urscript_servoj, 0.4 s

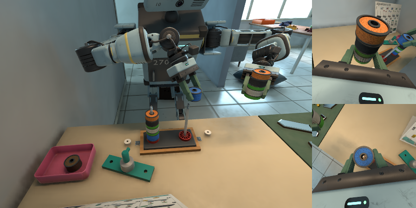R joints 120 21 -78 107 69 -74 43, 535 37 237, 44 41 -80, 69 -72 1, 52. L joints 129 78 -102 128 57 -24 36, 545 247 240, 75 -53 -40, -58 -82 1, 52. Torso joints 363. Base. Camera 996 -117 511, -83 3 -56, 5 100 -2
servoj([2.0984, 0.3697, -1.3587, 1.8618, 1.1975, -1.2993, 0.7466]) # right
rq_move(134) # right
servoj([2.2505, 1.3655, -1.7744, 2.2328, 0.9918, -0.4249, 0.6367]) # left
rq_move(134) # left
set_torso([0.363])
set_base([0.000, 0.000, 0.0000])

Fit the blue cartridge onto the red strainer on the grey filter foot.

servoj([2.0816, 0.4082, -1.3628, 1.8833, 1.1754, -1.3015, 0.7679]) # right
rq_move(143) # right
servoj([2.2513, 1.3656, -1.7735, 2.2334, 0.9910, -0.4260, 0.6375]) # left
rq_move(142) # left
